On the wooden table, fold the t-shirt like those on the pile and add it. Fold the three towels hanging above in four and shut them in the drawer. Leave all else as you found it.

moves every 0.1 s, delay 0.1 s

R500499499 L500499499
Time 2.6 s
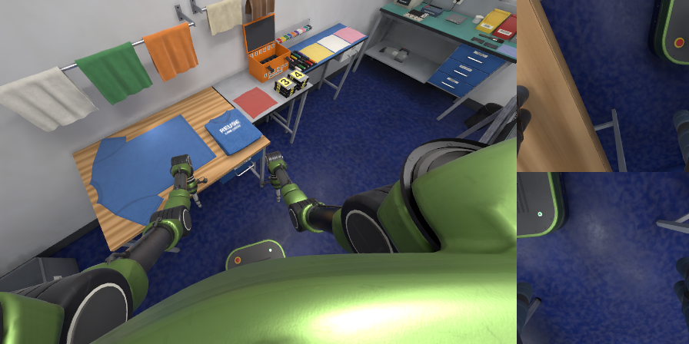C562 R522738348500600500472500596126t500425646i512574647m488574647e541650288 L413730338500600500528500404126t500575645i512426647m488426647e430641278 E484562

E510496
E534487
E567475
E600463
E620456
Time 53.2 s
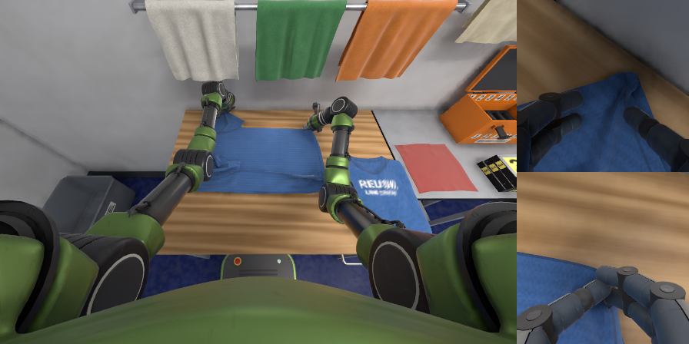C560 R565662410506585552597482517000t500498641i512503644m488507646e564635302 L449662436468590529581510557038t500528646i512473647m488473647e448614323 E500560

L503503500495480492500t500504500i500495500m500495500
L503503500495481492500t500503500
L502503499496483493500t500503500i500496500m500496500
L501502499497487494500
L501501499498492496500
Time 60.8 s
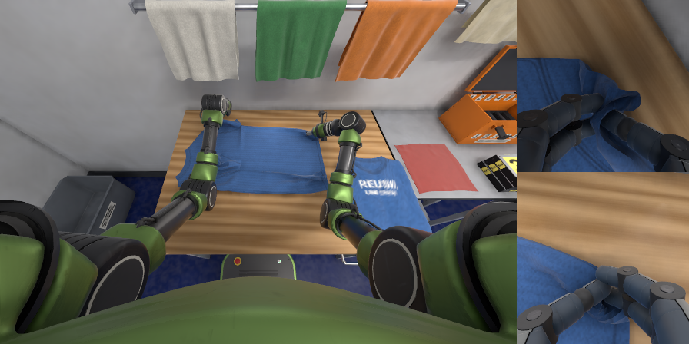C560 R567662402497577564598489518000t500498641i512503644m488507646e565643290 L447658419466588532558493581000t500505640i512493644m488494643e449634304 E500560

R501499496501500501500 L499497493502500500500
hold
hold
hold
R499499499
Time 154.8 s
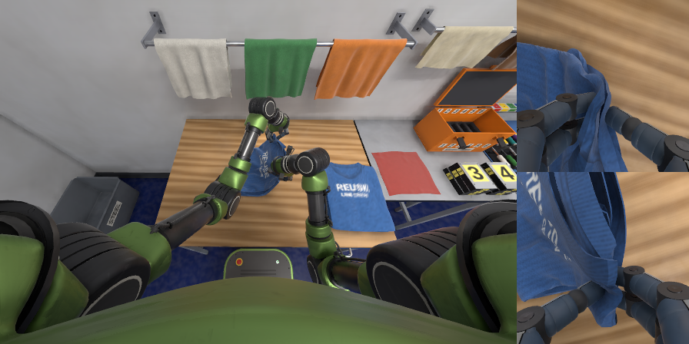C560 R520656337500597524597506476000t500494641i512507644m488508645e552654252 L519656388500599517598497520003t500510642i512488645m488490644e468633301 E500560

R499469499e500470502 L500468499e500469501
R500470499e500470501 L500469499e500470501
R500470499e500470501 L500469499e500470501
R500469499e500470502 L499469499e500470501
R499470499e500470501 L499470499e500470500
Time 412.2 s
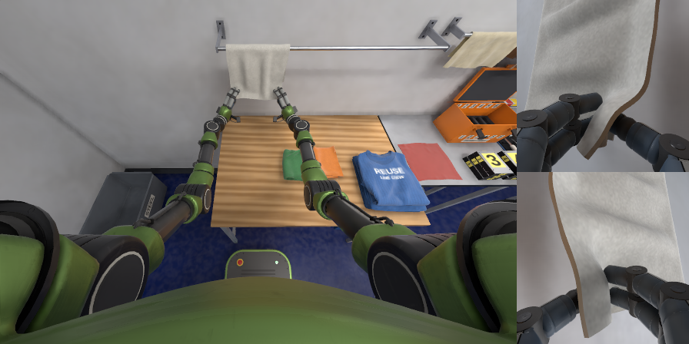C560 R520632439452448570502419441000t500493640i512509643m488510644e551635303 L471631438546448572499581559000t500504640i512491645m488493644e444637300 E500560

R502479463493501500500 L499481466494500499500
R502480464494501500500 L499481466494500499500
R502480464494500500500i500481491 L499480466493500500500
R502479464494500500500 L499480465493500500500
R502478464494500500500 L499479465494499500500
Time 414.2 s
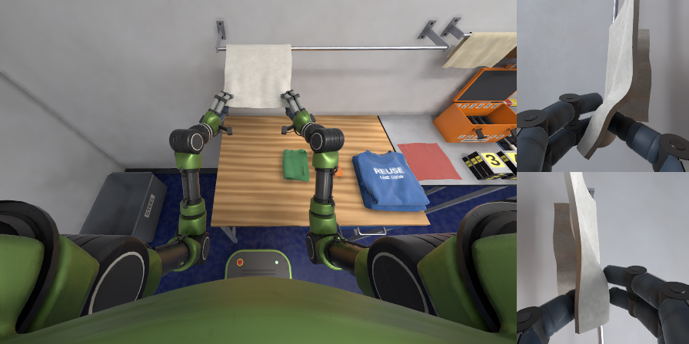C560 R523601387452474584500405470000t500492641i512508644m488510644e553652268 L470601386546474585499596530000t500504640i512491645m488493644e444652266 E500560

R502485462495500500500 L501484462496500500500
R502488461 L501488461496500500500
R502492460497500500500 L501492460
R502494461 L501493461498500500500
R502495465498500500500 L501496466
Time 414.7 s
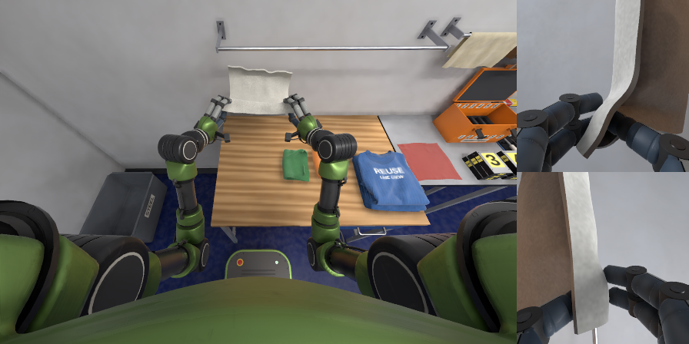C560 R523595373452479585500403476000t500492641i512508644m488510644e553653262 L471596372546479586499597524000t500504640i512491645m488493644e444653261 E500560

R502497472 L501497473
R501498482 L501499483
hold
hold
hold
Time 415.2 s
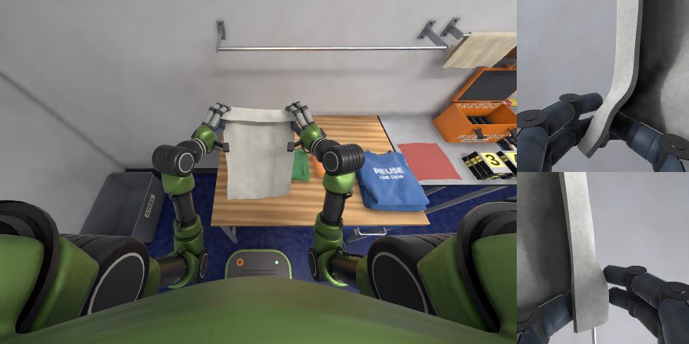C560 R524594364452480586500403478000t500492641i512508644m488510644e553654257 L471595363546480587499597523000t500504640i512491645m488493644e444654255 E500560

hold
hold
hold
R500500498
R500501499 L500499498499500500500
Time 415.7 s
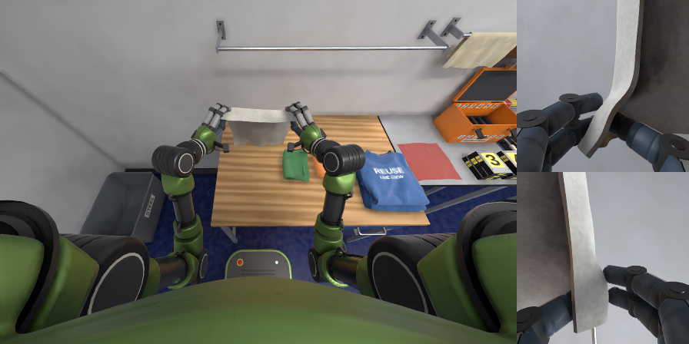C560 R524594363452480586500403478000t500492641i512508644m488510644e553654256 L471595363546480587499597523000t500504640i512491645m488493644e444654254 E500560

hold
hold
hold
hold
hold
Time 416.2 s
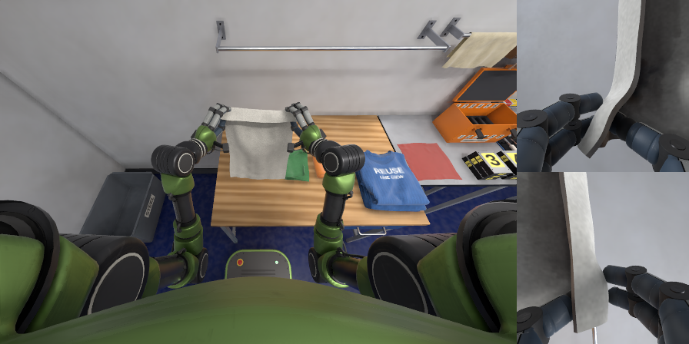C560 R524595363452480586500403478000t500492641i512508644m488510644e553654256 L471595363546481587499598522000t500504640i512491645m488493644e444654255 E500560

hold
hold
hold
hold
hold
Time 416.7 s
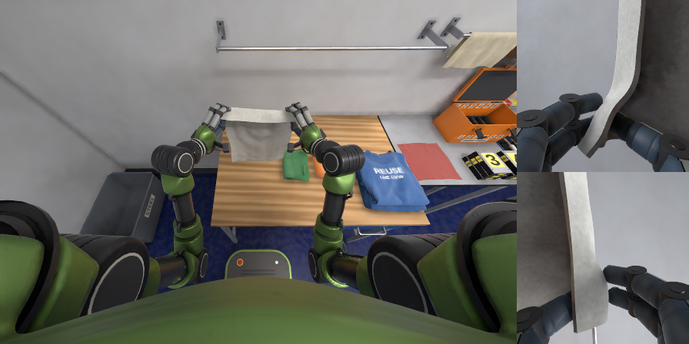C560 R524595363452480586500403478000t500492641i512508644m488510644e554654256 L471595363546481587499598522000t500504640i512491645m488493644e444654255 E500560

hold
hold
hold
hold
hold
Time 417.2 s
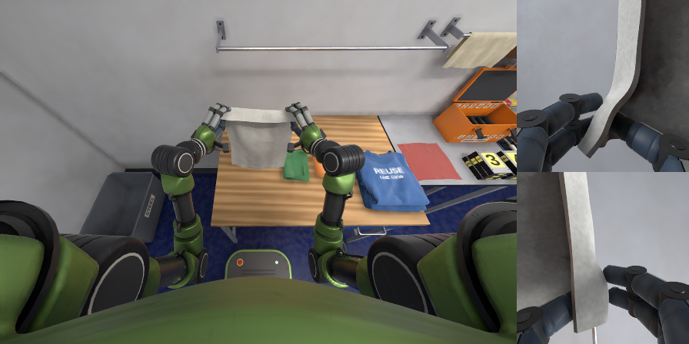C560 R524595363452480586500403478000t500492641i512508644m488510644e554654256 L471595363546481587499598522000t500504640i512491645m488493644e444654255 E500560

hold
hold
hold
hold
hold
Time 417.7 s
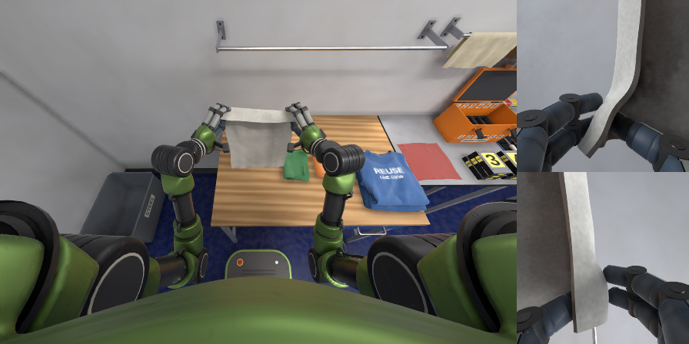C560 R524595363452480586500403478000t500492641i512508644m488510644e554654256 L471595363546481587499598522000t500504640i512491645m488493644e444654255 E500560

hold
hold
hold
hold
hold
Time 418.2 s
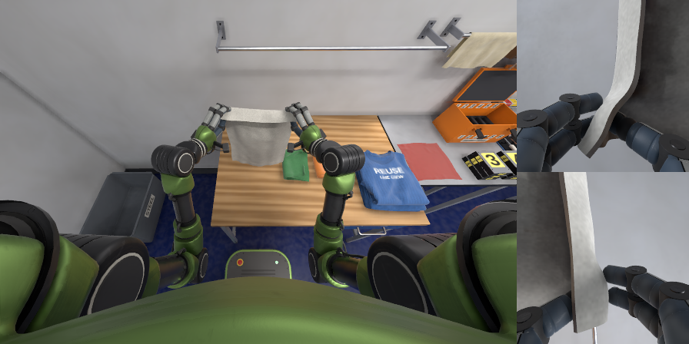C560 R524595363452480586500403478000t500492641i512508644m488510644e554654256 L471595363546481587499598522000t500504640i512491645m488493644e444654255 E500560

hold
hold
hold
hold
hold
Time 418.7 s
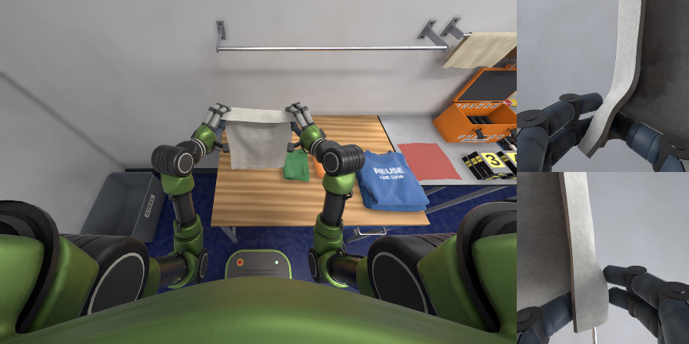C560 R524595363452480586500403478000t500492641i512508644m488510644e554654256 L471595363546481587499598522000t500504640i512491645m488493644e444654255 E500560

hold
hold
hold
hold
hold
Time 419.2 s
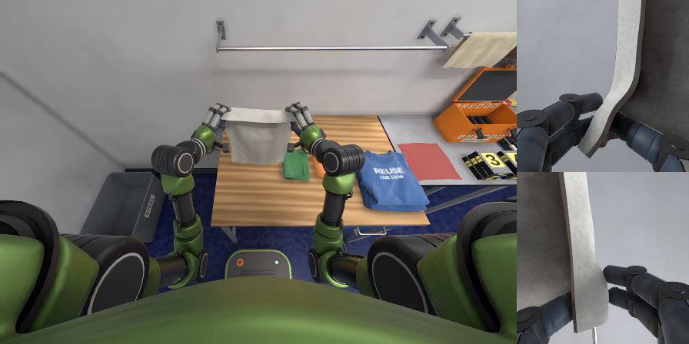C560 R524595363452480586500403478000t500492641i512508644m488510644e554654256 L471595363546481587499598522000t500504640i512491645m488493644e444654255 E500560

hold
hold
B498500500
B490502500
B475506501
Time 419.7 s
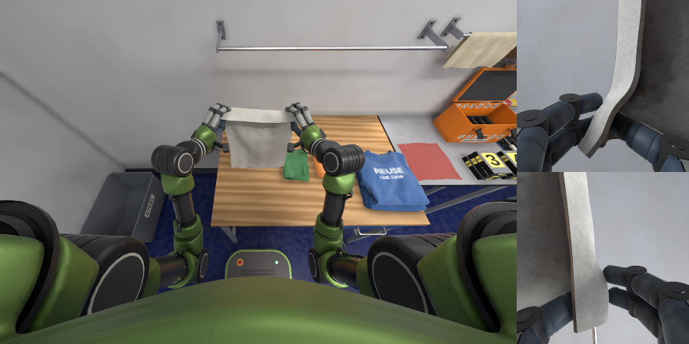C560 R524595363452480586500403478000t500492641i512508644m488510644e554654255 L471595363546481587499598522000t500504640i512491645m488493644e444654255 E500560

L499498495 B460509501
B451510501
B452510501
L499499498 B460508501
B474505500
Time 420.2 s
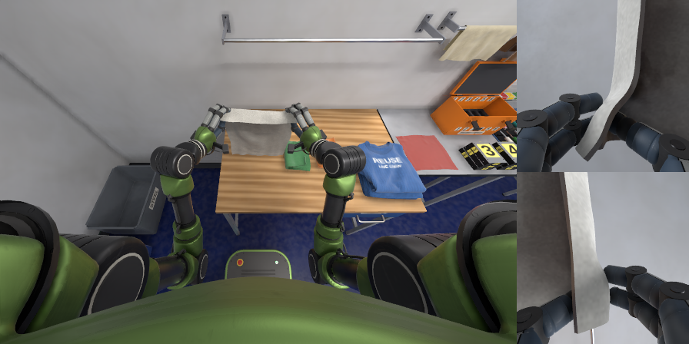C560 R524594363452480585500403477000t500492641i512508644m488510644e554654256 L471594362546480587499597523000t500504640i512491645m488493644e444654255 E500560

hold
hold
hold
hold
hold
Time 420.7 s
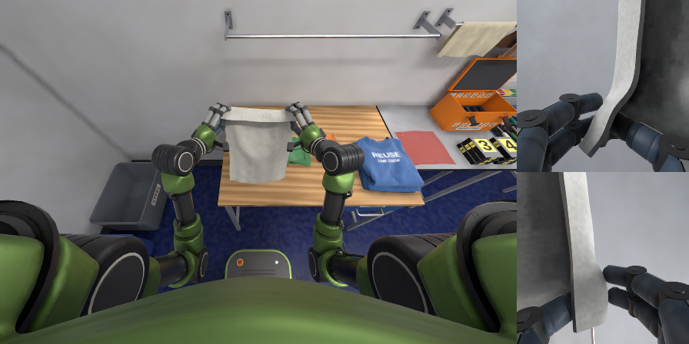C560 R524595364452481586500402478000t500492641i512508644m488510644e553654255 L471595363546481587499598522000t500504640i512491645m488493644e444654254 E500560

hold
hold
hold
hold
hold
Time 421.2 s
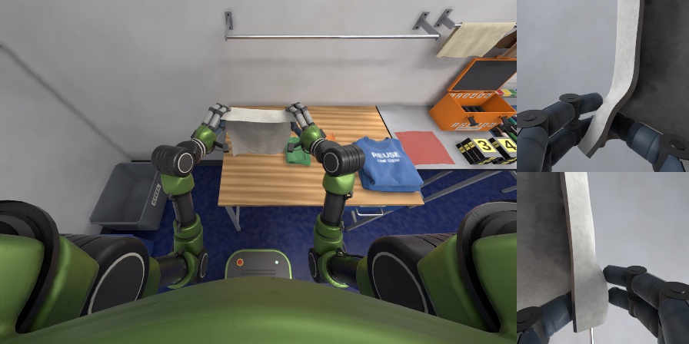C560 R524595364452480586500403477000t500492641i512508644m488510644e554654257 L471595363546481587499598522000t500504640i512491645m488493644e444654256 E500560

hold
hold
hold
hold
hold
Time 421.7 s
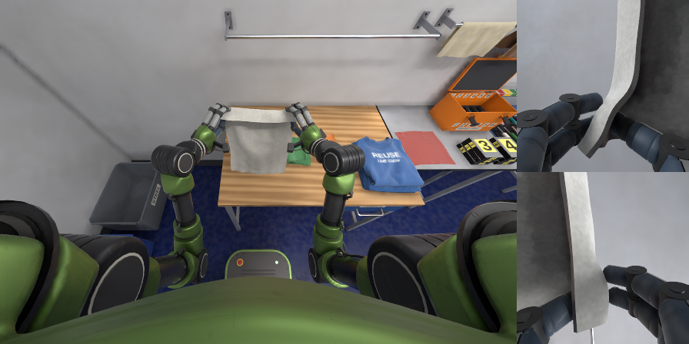C560 R524595363452480586500403477000t500492641i512508644m488510644e554654256 L471595363546481587499598522000t500504640i512491645m488493644e444654255 E500560

hold
hold
hold
hold
hold
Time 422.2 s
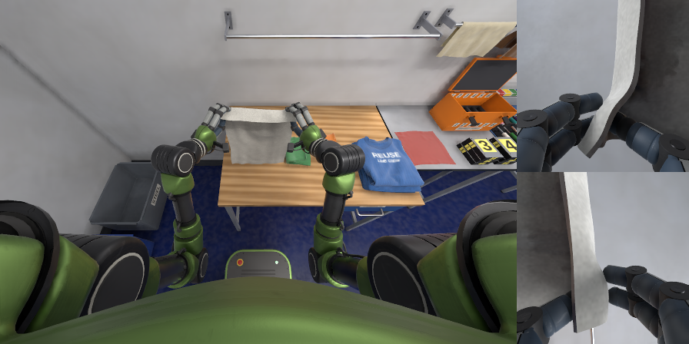C560 R524595363452480586500403478000t500492641i512508644m488510644e554654256 L471595363546481587499598522000t500504640i512491645m488493644e444654255 E500560

R499504497 L499504497
R498510495 L497510495
R496519492499500500500 L495519492
R495526490 L493526491499500500500
R494531492498500500500 L493531492498500500500
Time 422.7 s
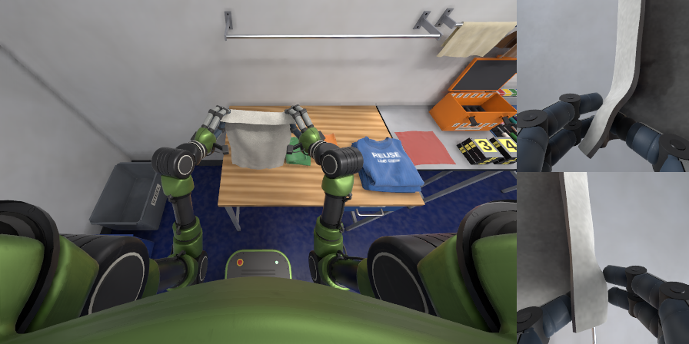C560 R524597362452480586500403478000t500492641i512508644m488510644e554654252 L471597362546481587499598522000t500504640i512491645m488493644e444654251 E500560

R493533495497500500500 L492533495497501500500
R493534500496500500500 L493534500496501500500
R493534505494500500500 L493534505495500500500
R494532512493500500500 L494531512494500500500
R495528517492500500500t500523486 L495529517492500500500
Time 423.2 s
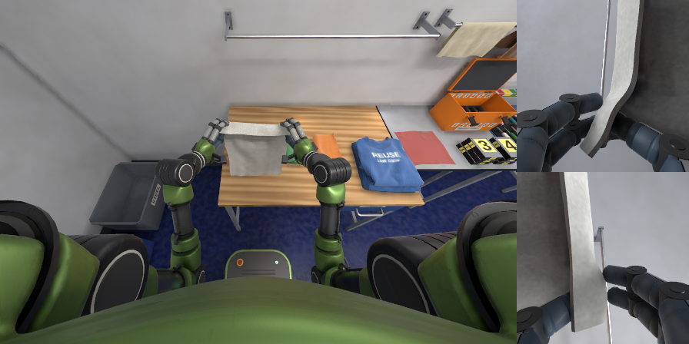C560 R521610362452484586500402482000t500492641i512508644m488510644e554654243 L468610361547484587500598518000t500504640i512491645m488493644e444654242 E500560

R496524523492500500500 L496524523492500500500
R498521527492500500500 L497521527491500500500
R499519529491500500500 L498518529491499500500
R500517530490500500500 L499518530491499500500
R500517529490500500500 L500517529491500500500
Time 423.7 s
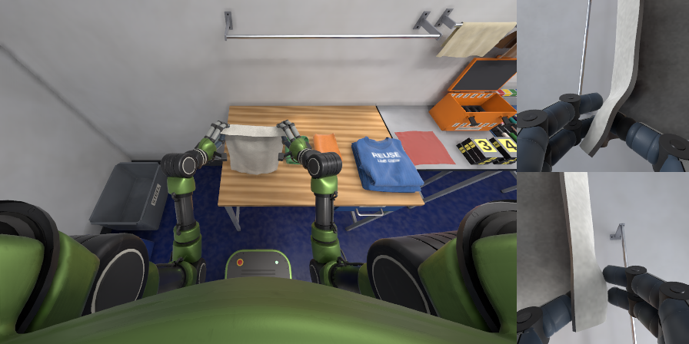C560 R520620371452493588500400492000t500492641i512508643m488510644e554655249 L466620370546493588500600508000t500504640i512491644m488493644e443655248 E500560

R500517529491500500500 L500518529491500500500
R500519529491500500500 L500518529490500500500
R500520528490500500500 L500520528490500500500
R500521527490500500500 L500521527490500500500
R500522526490500500500 L500523526490500500500i500522489
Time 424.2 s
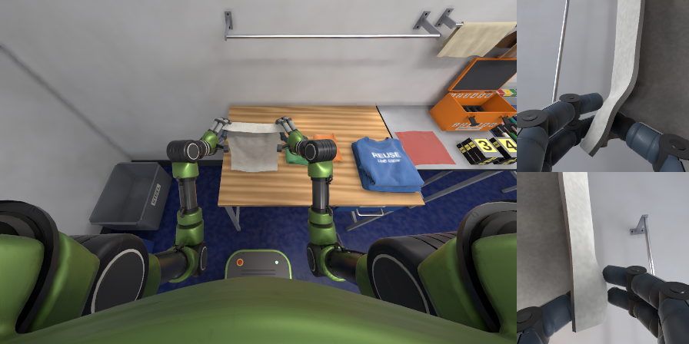C560 R519628382452504588500400505000t500492641i512508643m488510644e553653261 L466628382546504589500600496000t500504640i512491644m488494644e443654260 E500560

R500523525491500500500 L500523526491500500500
R501524525492500500500i500481491 L500524525492500500500
R501525525492500500500 L500524525492500500500
R501525525492500500500 L500525524492500500500
R500525524492500500500 L500524524492500500500
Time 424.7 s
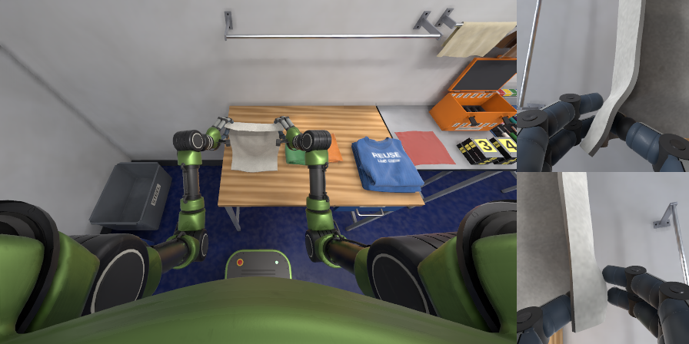C560 R519637392452514587500401516000t500492641i512508643m488510644e552651270 L466637392547514587500599484000t500504640i512492644m488494644e443652269 E500560

R500524524492500500500 L499525524492499500500
R500525524492500499500 L499525524492499500500
R500524525492500499500 L500525525492500500500
R500525525492500500500 L500525524492500500500
R500525524491500500500 L500524525492500500500
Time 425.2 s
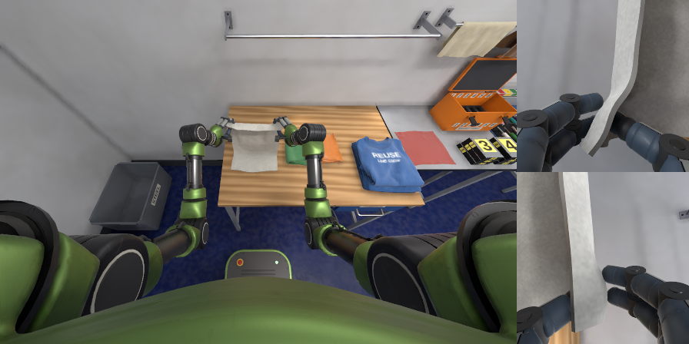C560 R519647402452524584499404527000t500492641i512508643m488510644e552649279 L466647402546523586501596473000t500504640i512492644m488494644e442649278 E500560

R500525524491500500500 L500524524491500501500
R500524524492500500500 L500525524491500501500
R500525524492500500500 L500525524492500500500
R500525524492500500500 L500525524492500500500
R500525524492501500500 L500525524492500500500
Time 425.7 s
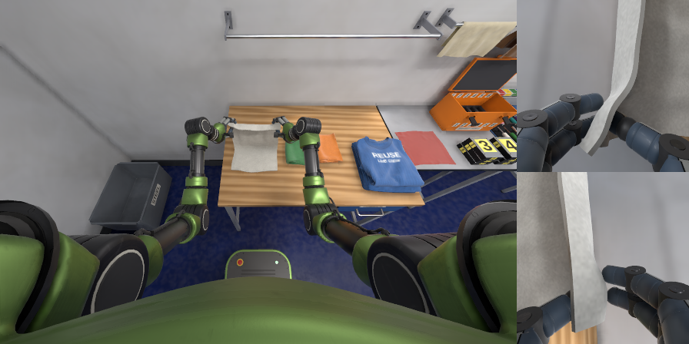C560 R519658412452533581500407537000t500492641i512508643m488510644e551644289 L466658412546533582500593463000t500504640i512492644m488494644e442644288 E500560

R501525524493501500500 L499525524492499500500
R501525524493501500500 L500525524493499500500
R501524523493500499500 L500524523493500500500
R500521520494500499500 L500521520494500500500
R500517515495500500500 L500516515495500501500
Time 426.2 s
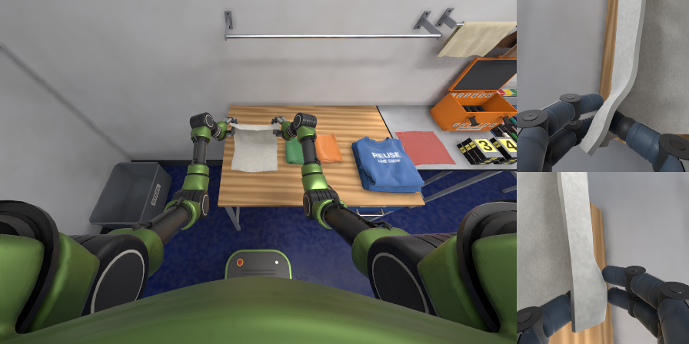C560 R519668422452540578500411546000t500492641i512508643m488510644e551638300 L466668421546540579501589454000t500504640i512492644m488494644e442638299 E500560

R500510509 L499510509
R500504504498500500500
L500501500
hold
hold
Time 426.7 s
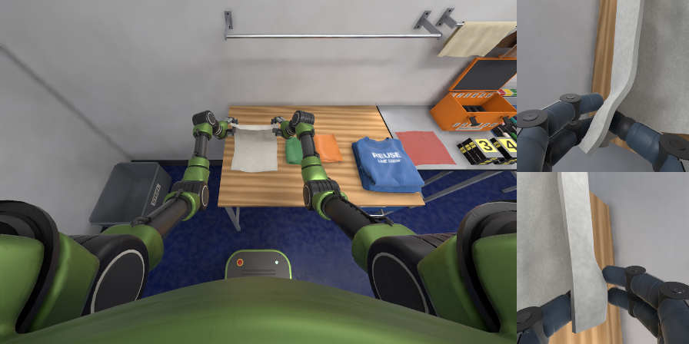C560 R519673426452544576499413550000t500492641i512508643m488510644e551633305 L465673425546544577500587450000t500504640i512492644m488494644e442634304 E500560

hold
hold
hold
R501499499 L500500500
hold
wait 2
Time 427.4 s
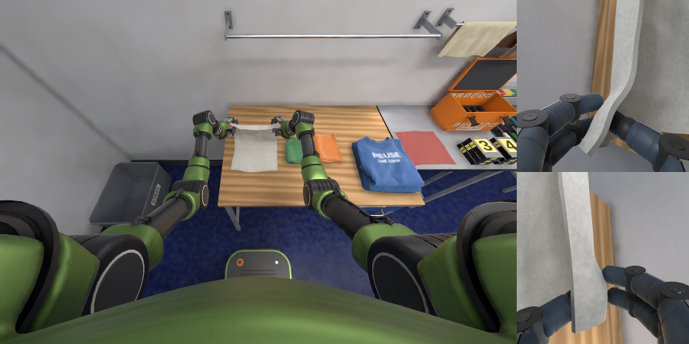C560 R519673426452544576499413550000t500492641i512508643m488510644e551633306 L466673426546544577500587450000t500504640i512492644m488494644e442634304 E500560

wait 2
R500501495498500500500 L500501495498500500500
R500504491497500500500 L501504491496500499500
R501509486494500500500 L501509485494500499500
R501513481493500500500 L501513481492500500500
R501516478491500500500 L500516478492500500500
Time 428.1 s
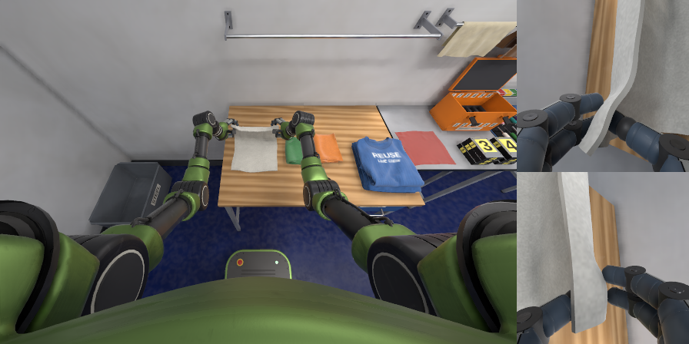C560 R519675424452547574499415553000t500492641i512508643m488510644e551634305 L466675423546547575501585447000t500504640i512492644m488494644e442634304 E500560

R501518476491500500500 L501518476491500500500
R501518476491500500500 L500518476492500500500
R501518477492500500500 L500518476492500500500
R501519477492500500500 L500519476492500500500
R500519476492500500500 L500518477492500500500
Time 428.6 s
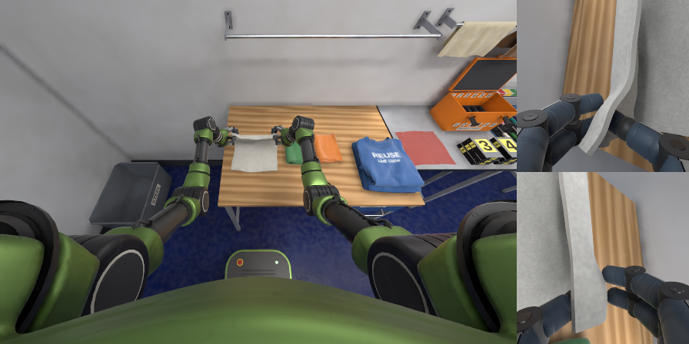C560 R520682415453555568499422563000t500492641i512508643m488510644e551636302 L466682415546555570501578438000t500504640i512492644m488494644e442637300 E500560

R500519477493500500500 L500519477492500500500
R500518477493500500500 L500519477493500500500
R501519476493500500500 L500519477493500500500
R501518477493500500500 L500519477493500500500
R501519476493500500500 L500519476493500500500
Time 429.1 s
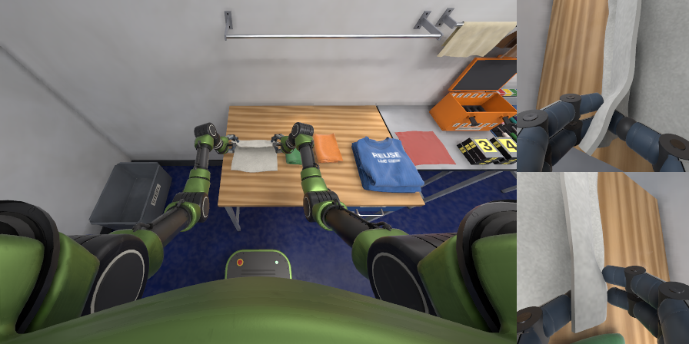C560 R520689407453562563499428570000t500492641i512508643m488509644e551639298 L466690406546561564501572430000t500504640i512492644m488494644e442640296 E500560

R500519476493500500500 L500518476493500500500
R500518476493500500500 L500518476493500500500
R500518476494500500500 L500518476494500500500
R500518476494500500500 L500518476494500500500
R500518476494500500500 L500518476494500500500
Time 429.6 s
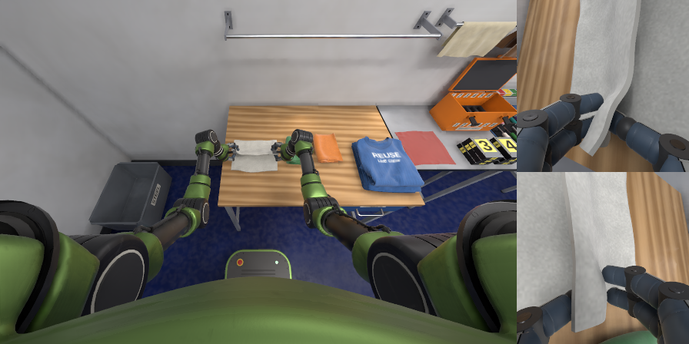C560 R520697398453567557499435576000t500492641i512508643m488509644e551642293 L466697397546567558501565424000t500504641i512492644m488494644e442642292 E500560

R500518476493500500500 L500519476493500500500
R500518477493500500500 L500518477493500500500
R500516480494500500500 L500516480494500500500
R500513484 L500513484496500500500
R500508489497500500500 L500508490
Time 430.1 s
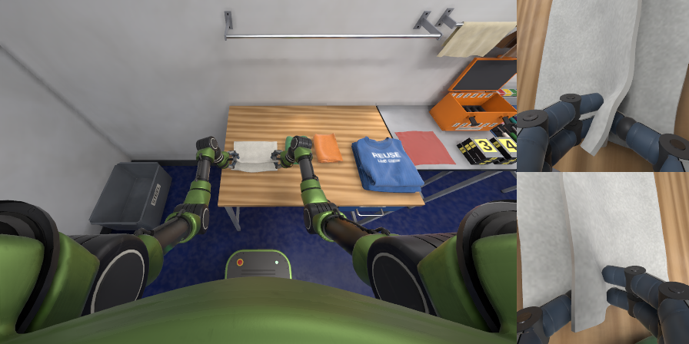C560 R520704389453572551499441581000t500492641i512508643m488509644e551644289 L466705389546571553501559419000t500504641i512492644m488494644e442645288 E500560

hold
L500501497499500500500
hold
hold
hold
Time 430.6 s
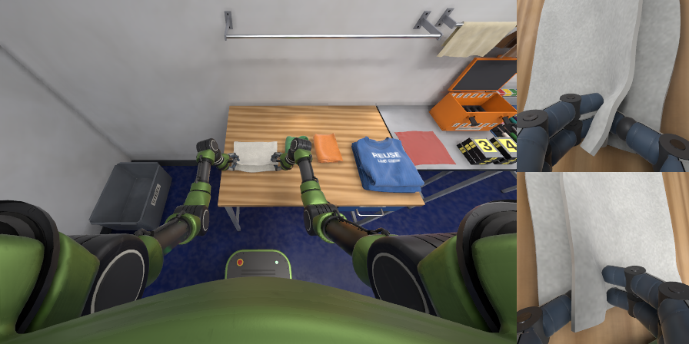C560 R520706388453573550499443582000t500492641i512508643m488509644e551645288 L466706387546572551501557418000t500504641i512492644m488494644e442645287 E500560

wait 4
L500498499
R500498499i500482491m500480490 Lt500482490i500518492m500516492
R501497499t500523486 L500497499t500495498i500507497m500505498
Rt500519490i500485494m500483493 L500497499t500508504i500496502m500494502
R501497499t500507498i500496499m500494498 L499496499t500510504i500494502m500492502
R500497499t500493503i500508502m500506502 Lt500516505i500490502m500487502
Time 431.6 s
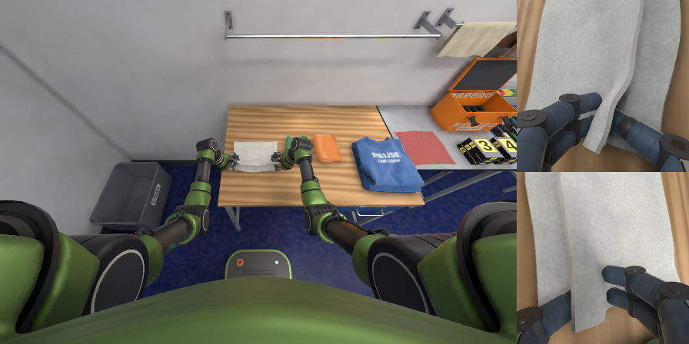C560 R520705388453573550499443582000t500491642i512508644m488509644e552645288 L466706387546572551501557418000t500508643i512490646m488491645e442645287 E500560

R500496499t500491503i500508502m500507502 L499497498t500508502i500495501m500494501
R500496498t500485503i500513502m500513502 L500497498t500508500i500493500m500493500
Rt500494502i500506501m500505501 L500497497t500501500i500498500m500499500
R501497494t500492501i500508501m500508501 L499496495t500506500i500493500m500494500
R502496490t500498500i500502500m500502500 L499496490t500502500i500498500m500498500
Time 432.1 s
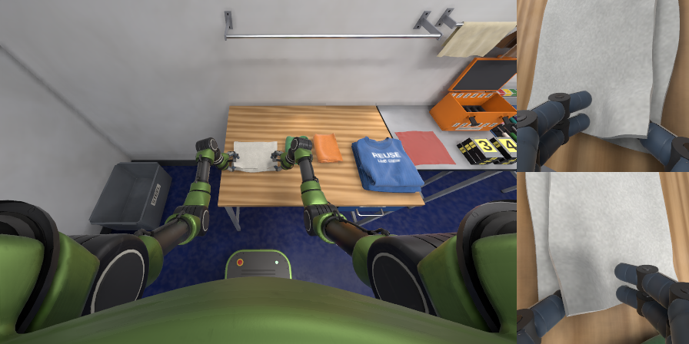C560 R520704387453573550499443582023t500479646i512519646m488519646e552645288 L466705387546572551501557418022t500521645i512481647m488481646e442645286 E500560

R503496485t500494500i500507500m500507500 L498496485t500507500i500493500m500493500
R503496482t500499500i500501500m500502500 L498496482t500501500i500498500m500498500
R504490480t500494500i500507500m500507500 L497489480t500506500i500493500m500493500
R504482480t500499500i500501500m500502500 L496482480t500501500i500498500m500498500
R504476482t500495500i500505500m500505500 L496476483t500505500i500495500m500495500
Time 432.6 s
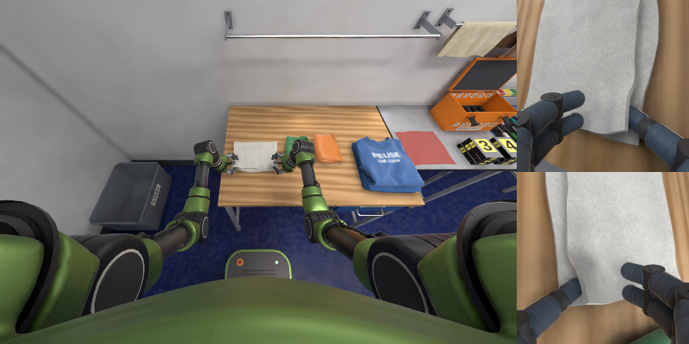C560 R521702382453573550499443582036t500473646i512526647m488526647e552647283 L465703381546572551501557418036t500527646i512474647m488474647e442647281 E500560

R503475487 L497475487
R502480492 L498480491m500497500
hold
Ri500501500
hold
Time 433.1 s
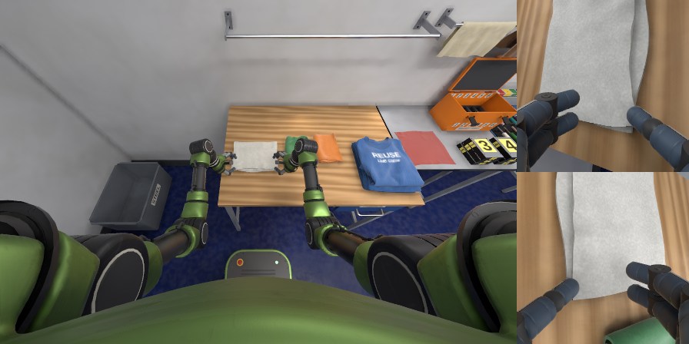C560 R522695378453573550499443582043t500469646i512529647m488530647e553649278 L464695377546572551501557418043t500531646i512470647m488470647e442649277 E500560

hold
R498497496499503501500 L500498500499497500500
R495496492497506502500 L499497501497493499500
R490494488495511503500 L499495502494488498500
R485493485493515503500 L498494503492483498500
